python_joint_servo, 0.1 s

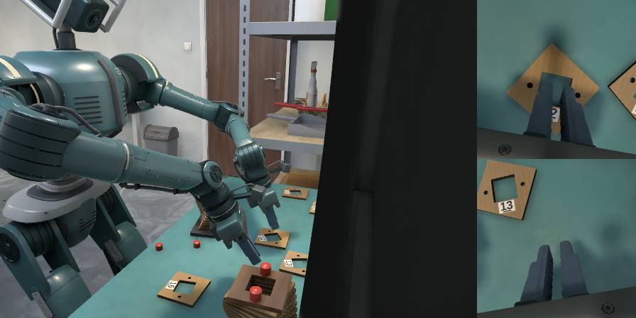R joints 89 29 -114 97 -124 49 63, 542 -73 858, 47 19 -86, 39 -92 1, 10. L joints 67 25 -85 87 -130 87 97, 533 129 831, 28 19 -94, 55 -84 -1, 10. Torso joints 399. Base. Camera 720 -672 1281, -32 89 -31, 94 34 1
right.servo_j([1.550, 0.502, -1.983, 1.698, -2.166, 0.848, 1.103])
right.gripper.move(0.010)
left.servo_j([1.171, 0.440, -1.478, 1.516, -2.271, 1.512, 1.685])
left.gripper.move(0.010)
torso.move(0.399)
base.move(0.000, 0.000, 0.000)

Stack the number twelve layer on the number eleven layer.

right.servo_j([1.550, 0.501, -1.983, 1.698, -2.165, 0.849, 1.103])
left.servo_j([1.152, 0.432, -1.487, 1.487, -2.287, 1.484, 1.679])
